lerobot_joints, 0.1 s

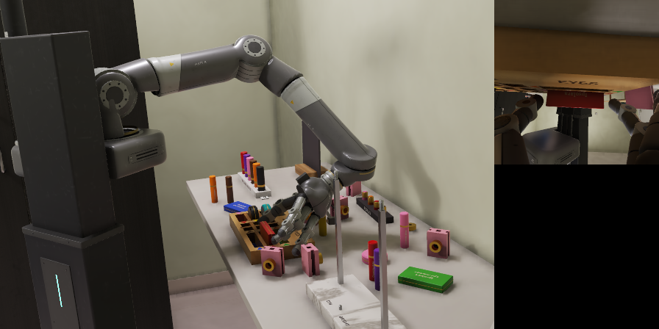R joints 26 79 -39 80 -14 112 23, 260 -319 62, -65 56 -51, -65 -76 0, 116, tips 0 -71 176, 30 124 157, 0 68 178, -30 124 157. Torso joints 824. Base. Camera -909 -1161 593, 77 59 -24, 59 -80 -8
{"j1.pos": 25.9, "j2.pos": 79.0, "j3.pos": -38.6, "j4.pos": 79.8, "j5.pos": -14.0, "j6.pos": 112.4, "j7.pos": 22.6, "grip.pos": 76, "thumb_x.pos": 0.0, "thumb_y.pos": -70.7, "thumb_z.pos": 176.0, "index_x.pos": 30.3, "index_y.pos": 124.4, "index_z.pos": 156.9, "middle_x.pos": 0.0, "middle_y.pos": 68.1, "middle_z.pos": 178.4, "ring_x.pos": -30.3, "ring_y.pos": 124.1, "ring_z.pos": 156.7, "t1.pos": 824.5, "forward.pos": 0.0, "left.pos": 0.0, "turn_left.pos": 0.0}

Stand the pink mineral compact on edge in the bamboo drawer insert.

{"j1.pos": 24.4, "j2.pos": 75.0, "j3.pos": -39.5, "j4.pos": 83.1, "j5.pos": -15.7, "j6.pos": 112.4, "j7.pos": 21.5, "grip.pos": 70, "thumb_x.pos": 0.0, "thumb_y.pos": -62.7, "thumb_z.pos": 176.0, "index_x.pos": 30.3, "index_y.pos": 124.1, "index_z.pos": 157.4, "middle_x.pos": 0.0, "middle_y.pos": 61.1, "middle_z.pos": 178.4, "ring_x.pos": -30.3, "ring_y.pos": 124.8, "ring_z.pos": 157.0, "t1.pos": 824.8, "forward.pos": 0.1, "left.pos": 0.0, "turn_left.pos": 0.0}
